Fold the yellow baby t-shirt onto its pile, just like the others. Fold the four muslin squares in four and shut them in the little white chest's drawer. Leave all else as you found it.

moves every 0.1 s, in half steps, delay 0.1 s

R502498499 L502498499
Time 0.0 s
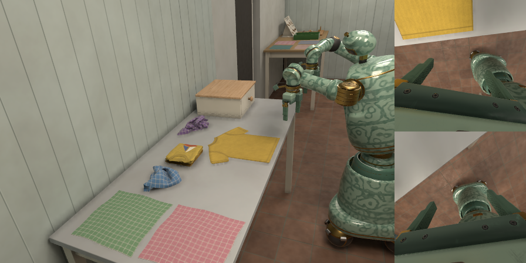C525 R655649680500600500571500570110e706595732 L603651595501600499571500571110e625620660

R502494499 L502494499
R501484498e507478494 L501484498e505486496
R503470497501500502500e513460486 L501470498501500502500e511474493
R503456495e516450483 L503458497e516462491
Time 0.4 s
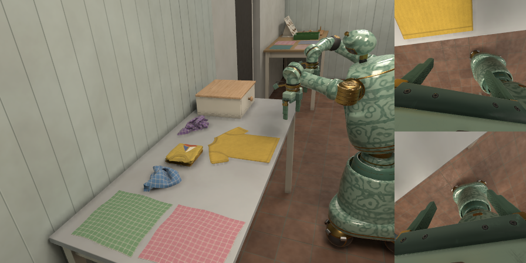C525 R655646680499600500571501570110e707591731 L603648595500600499571501571110e626617660

R503448497e516448483 L503448497e516454491
R502454499e514452484 L502454499e516458491
R502460499e511458487 L502462499e514466492
R500464500e509462487 L502464499e514468492
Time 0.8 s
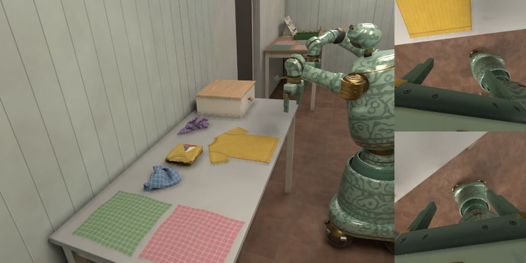C525 R656636680499600500571501570110e711580728 L604638594500600499571501571110e629608658

R502464499e509462487 L501464498e514466490
R502462499e511458487 L501462498e514464490
R502462499e511458487 L500462500e514466492
R500464500e509462487 L500462500e514466492
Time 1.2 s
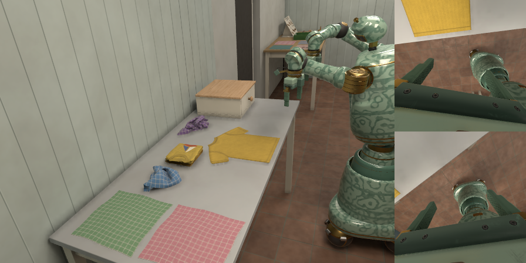C525 R656628680499600500571501570110e713572725 L604629594500600499571501571110e632601656

R500462500e507460488 L500462500e514464492
R500458500e508456485 L500458500e514462490
R501456498e508456485 L502456499e514462490
R500456500e508456485 L500456500e514460490
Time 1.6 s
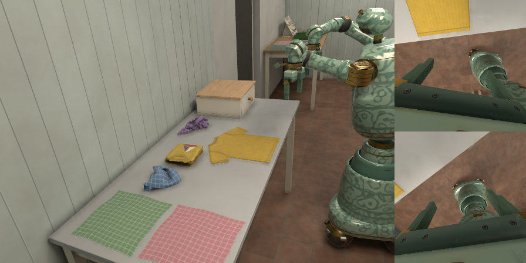C525 R656619680499600500571501570110e715563722 L604621594500600499571501571110e635593655

R499458502e508456485 L500458500e512460492
R500466500e507462488 L500464500e511468493
R500474500e504468491 L500472500e511476493
R500482500499500498500e502476493 L498482501e509484495
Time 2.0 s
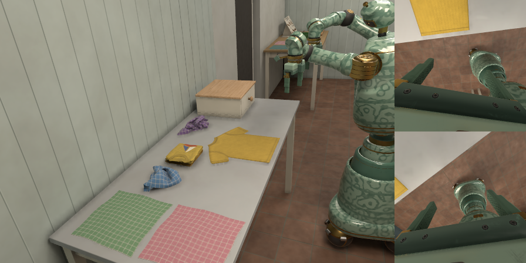C525 R655613680499600500571501571110e716555720 L604614595500600499571501571110e638586653

R500494500 L501494502499500498500e506494498
L501500502
hold
hold
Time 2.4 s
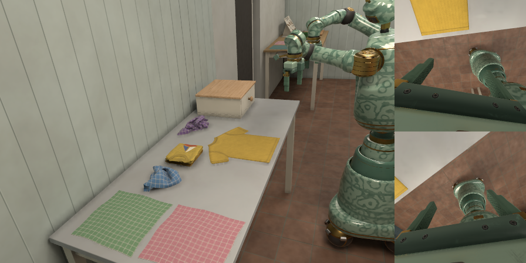C525 R655612680500600500571500571110e716554719 L603614595501600499571500571110e638585653

hold
R502496499
R500496500499502502500
R497494497497506503500
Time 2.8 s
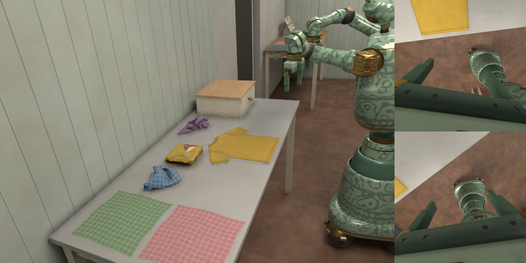C525 R655612680499600499572501570110e716553720 L603614595501600499571500571110e638585653

R496492493493512504500
R493488489487518506500e508496506
R491484488483522507500e511496509
R488478485479528508500e512500513
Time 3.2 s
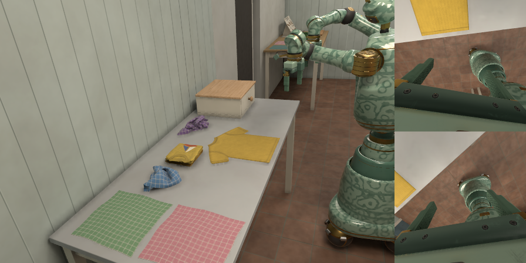C525 R653610679495600491579509561110e718553721 L603614595501600499571500571110e638585653

R483472482473534509500e515502517
R480464481467540509500e517500518
R478456479463546508500e520502521
R475446478458550507500e525500522
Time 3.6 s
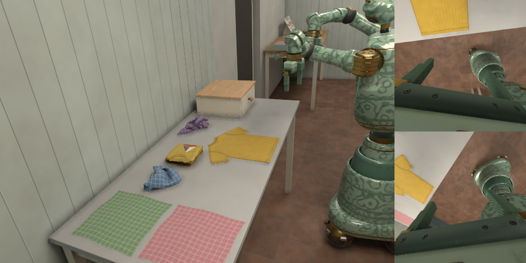C525 R649603675484595473591525532110e721553725 L603614595501600499571500571110e638585653

R475440478452554505500e525504524
R476432471444556501500e526508526
R481432462434556493500e524512527
R488432447423554484500e523508523
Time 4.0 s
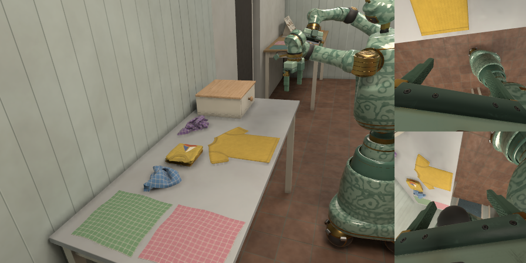C525 R644587667465575444594526476110e727555730 L603614595501600499571500571110e638585653

R491432442415554475500e520510521
R489426451410554466500e520512521
R483422467404556460500e523514523
R475420486400556452500e523516523
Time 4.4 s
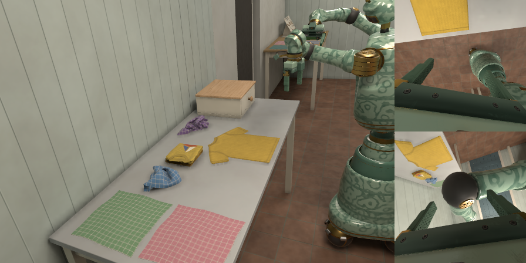C525 R641574659453544423579482442110e731556734 L603614595501600499571500571110e638585653

R469424508396558445500e521520523
R465432530392558438500e521522523
R461448554391558434500
R458470574390558430500
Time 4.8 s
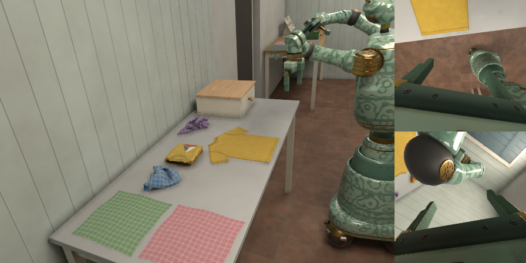C525 R633560665431508429532415459110e736560738 L603614595501600499571500571110e638585653

R460492590390558430500
R467514600390560430500
R480530611395562433500
R497542617403564439500
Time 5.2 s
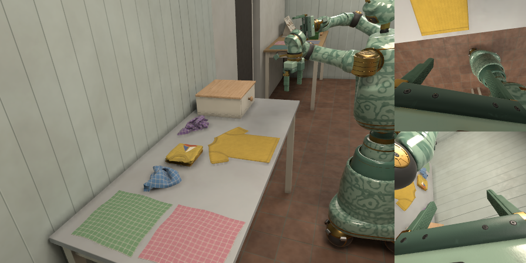C525 R627563690406504467481412543110e741562742 L603614595501600499571500571110e638585653

R515554616410566444500
R531568608414566444500
R549580597421564447500e534504511
R566586582428564449500e534506511
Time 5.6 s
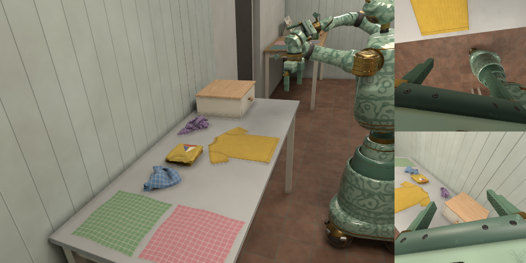C525 R635578712405532503490462592110e750563745 L603614595501600499571500571110e638585653

R579590570437564451500e533500508
R588588557446560453500e535494505
R594580543453556455500e528500505
R600570531461554457500e528498505
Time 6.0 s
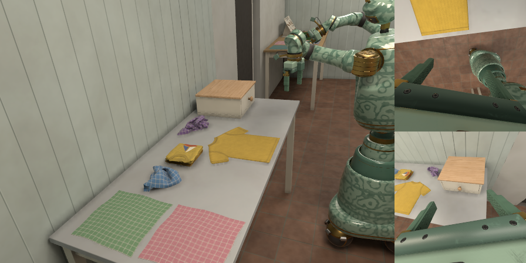C525 R654596722426564520526499597110e757564747 L604614595501600499571500571110e638585653

R599562523468548459500e524502504
R596554517474544464500e523500502
R590544511478538466500e519500501
R583534509485534469500e519500503
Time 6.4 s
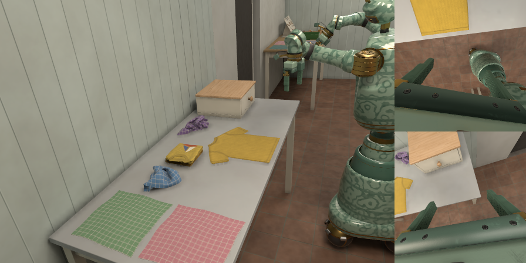C525 R674606725452584525554506584110e763565747 L604614595501600499571500571110e638585653

R572528505489528474500e515498500
R563522504492524477500e513500501
R552514500493518481500e508500500
R541510499496514485500e506500500
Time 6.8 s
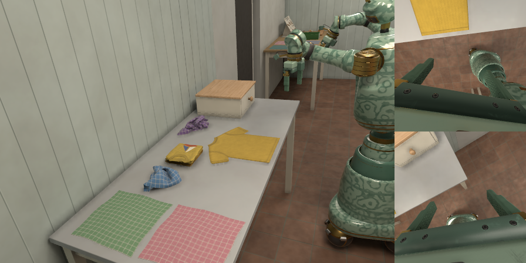C525 R685610726467591526567503574110e766565748 L604614595501600499571500571110e638585653

R529506500497510490500e504500499
R516504500498506494500e502500499
R508500500
hold
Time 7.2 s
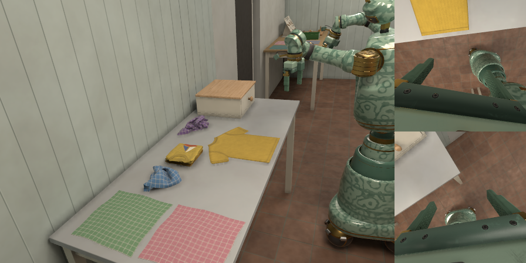C525 R690611726473593526571501571110e767565748 L604614595501600499571500571110e638585653

hold
L482498534504496505500
L463496568507494511500
L454496583509494512500
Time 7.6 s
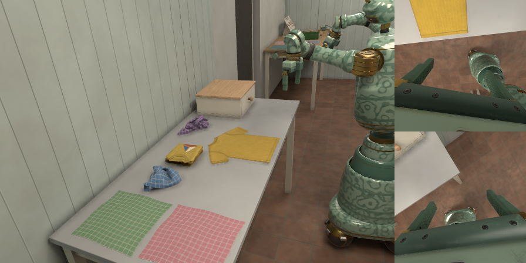C525 R690611726473593526571500571110e767565748 L600613602497600501569501572110e641587655

L455496585510492514500
L454496583510492514500
L452496583509492512500e520520511
L453496585511492511500e517516508
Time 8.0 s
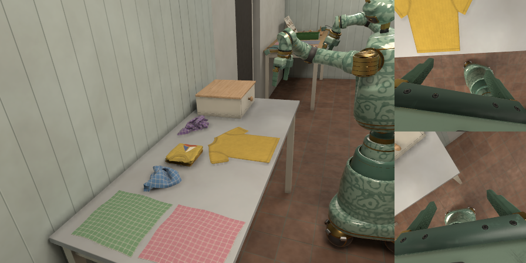C525 R690611726473593526570500571110e767565748 L590613620488599507565502576110e646591658

L455494585512492513500e514524507
L455494585510494514500e509530504
L453496585510494514500e502534499
L453494585510492514500e499534496
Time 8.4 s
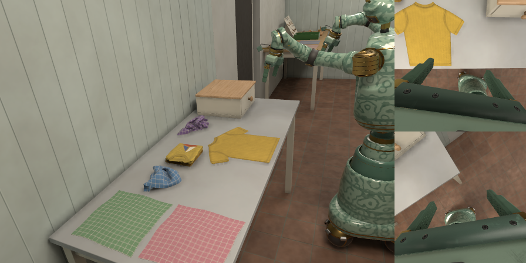C525 R690611726473593526570500571110e767565748 L581612638479597513560502580110e648597658

L452494583512492513500e491538490
L452492583512492515500e484540486
L452494583511492516500e473546476
L453494585510494514500e467546470
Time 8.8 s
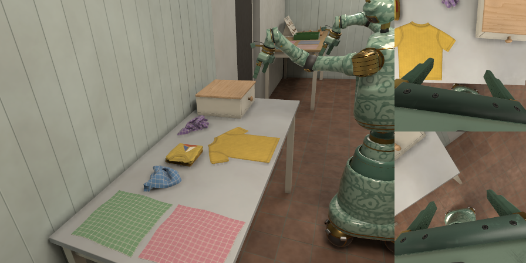C525 R690611726473593526570501571110e767565748 L572611656469593518555502584110e644605655

L453494585512494513500e461540465
L455494585512494513500e456532460
L457494580512494513500e462518467
L474496550e478508479
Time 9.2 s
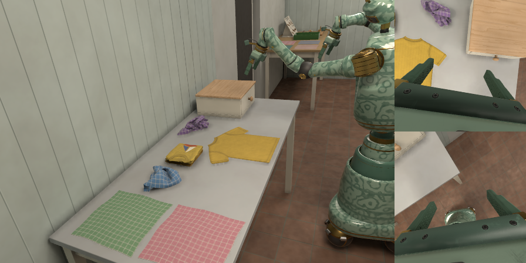C525 R690611726473593526570501571110e767565748 L562611675460589523550500586110e636610648

L491498519
hold
hold
hold
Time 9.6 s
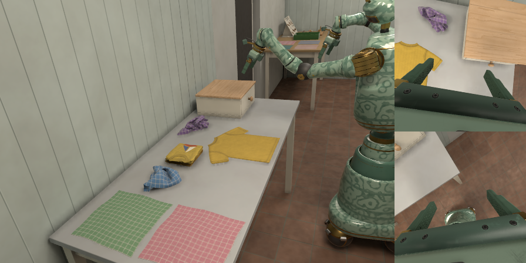C525 R690611726473593526570501571110e767565748 L561611676460588524550500586110e635611647

hold
hold
L501496498
L501496498500498500500
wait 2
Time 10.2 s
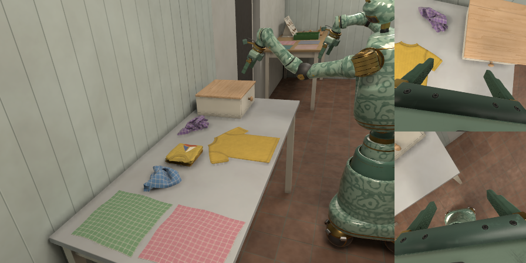C525 R690611726473593526570501571110e767565748 L561610676459588523550500587110e635611647

hold
L499498498499502502500
L499496498497502503500
L497494497493502504500
L494490493488504508500
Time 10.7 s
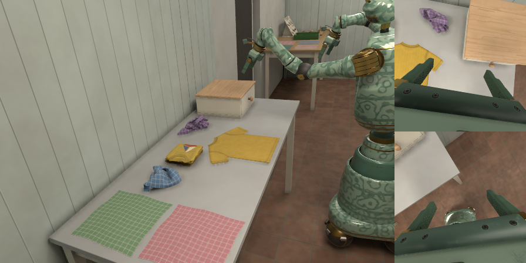C525 R690611726473593526570501571110e767565748 L561610676458588522551503586110e635610647

L492488492482506511500
L491484490476506513500e493498496
L491480488473508516500e490498492
L488476485467508517500e490496492
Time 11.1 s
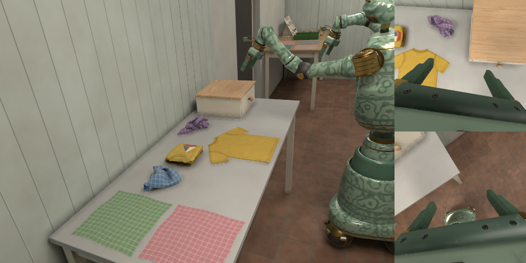C525 R690611726473593526570501571110e767565748 L559607674452587512553518583110e633610647

L485472483462510521500e490492494
L485468481458510522500e490492494
L484462479452510523500e488492493
L484456479446510523500e488490493
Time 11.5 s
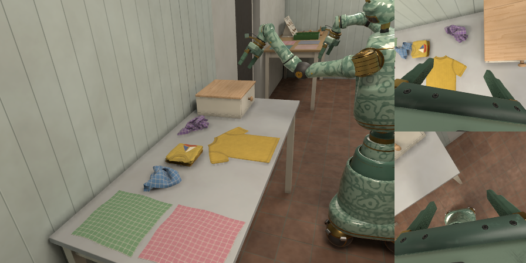C525 R690611726473593526570501571110e767565748 L555600670438577489554553566110e631608645

L484450478442508524500e487490491
L485444477436506524500e487490491
L487438475430504523500e487492489
L490432478426502524500e486492487
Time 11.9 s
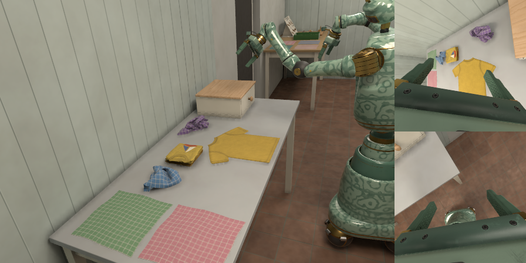C525 R690611726473593526570501571110e767565748 L552591666426557465546581536110e629606643

L494424479421498523500e486490485
L500420484415494523500e484492486
L505418488411488522500e483494484
L512418497406482521500e483492484
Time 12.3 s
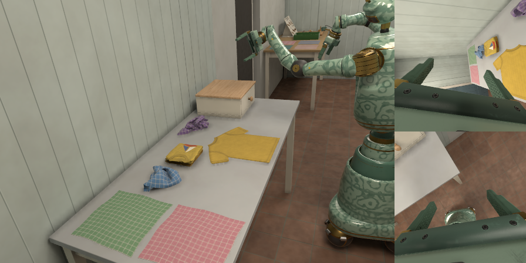C525 R690611726473593526570501571110e767565748 L551575662420515441530594483110e625604641

L518416504404474522500e485492481
L524420512402468522500e482494480
L529428523401460523500e479494477
L533436537399450523500e481492474
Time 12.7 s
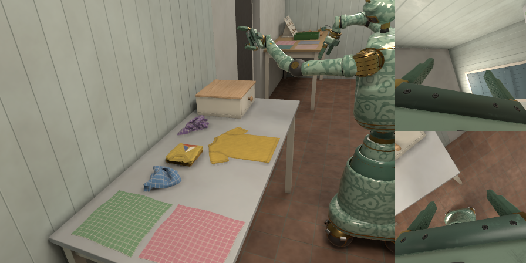C525 R690611726473593526570501571110e767565748 L555558664435458437526566429110e622602637

L535450546397442526500e481496474
L536468555400436529500e480498470
L533488560402430535500e477496467
L531504568402424545500e477494463
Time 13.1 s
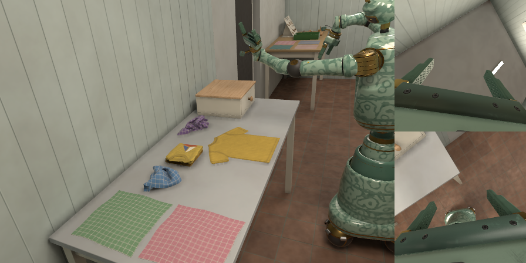C525 R690611726473593526570501571110e767565748 L563548676477406474559508420110e617601631

L544512585396426566500e467484447
L566526604387444587500e458470422
L577556601384464592500e454460399
L563588580389472580500e458456391
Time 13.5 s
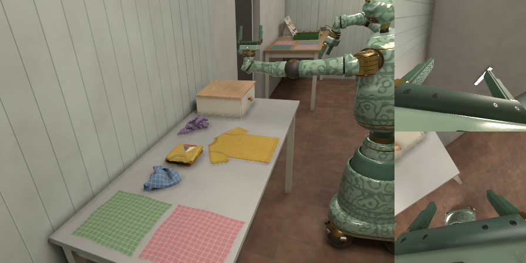C525 R689611726473593526570501571110e767565748 L573553693523411539586499449110e609596617

L529592554408470558500e470456398
L493560537436464532500e483462422
R500500500 L471524531459462509500
L462496529471462491500
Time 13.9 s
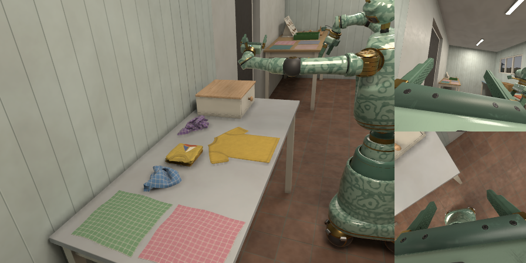C525 R690611726473593526570501571110e767565748 L576568704531459586595506469110e605589600

L459490524476460482500
L459494515479460477500
L462502506479462475500
L465510499476462473500
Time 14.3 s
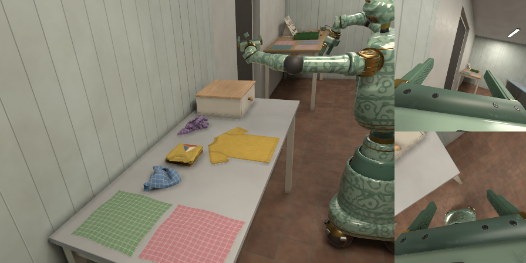C525 R689611726473593526570501571110e767565748 L566568708500473596600491498110e604585593

L468520490474462474500
L474530482472464474500
L478540473471464477500
L484546463469464477500e504482468
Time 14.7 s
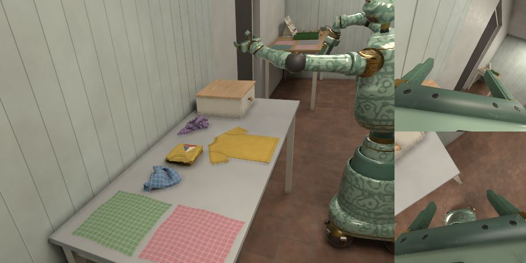C525 R689611726473593526570501571110e767565748 L559575705468497595592474531110e604581586

L492550455467466478500e504482470
L498554449466468480500e505482472
L505552441466470482500e505486472
L509556435464470483500e505492472
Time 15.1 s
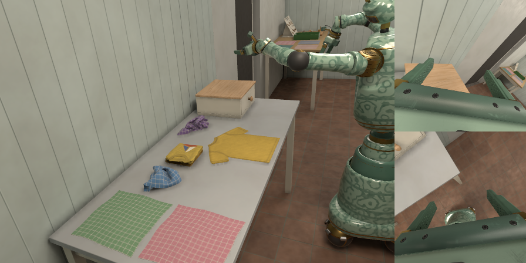C525 R689611726473593526570501571110e767565748 L558584696450521584579472554110e605578580

L512552428465472485500
L517548425464474489500
L522542421462476492500
L524538419463476493500
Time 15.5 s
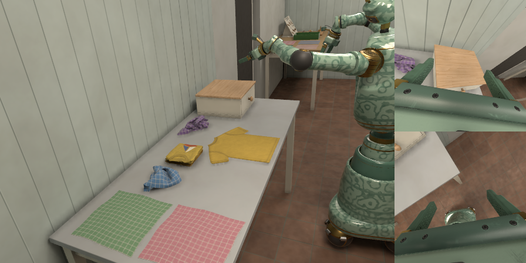C525 R689611726473593526570501571110e767565748 L561595681438545564564481575110e607576574

L524532419464478497500e505498480
L524528419465480499500e505500480
L527524422466482497500e505496482
L530520426469484494500e505498486
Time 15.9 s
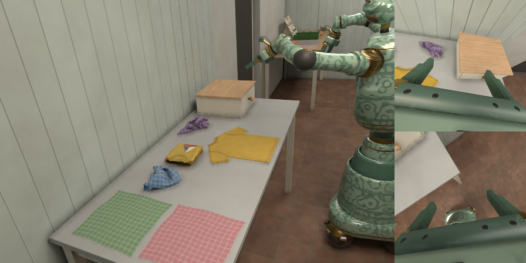C525 R689611726473593526570501571110e767565748 L566602664431560541552500586110e608575569

L532520435472486487500e504496491
L534522449476488480500e501496498
L534522466482490472500e500494506
L534520480490492470500e498498509
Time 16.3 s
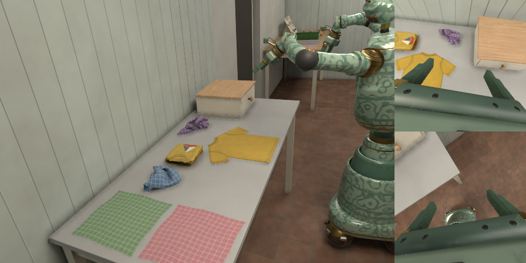C525 R689611726473593526570501571110e767565748 L574607651438575521544511589110e608575567

L534516489492494471500e498496509
L535514493494494471500e497496513
L534510497497496472500e497498513
L531508498498496476500
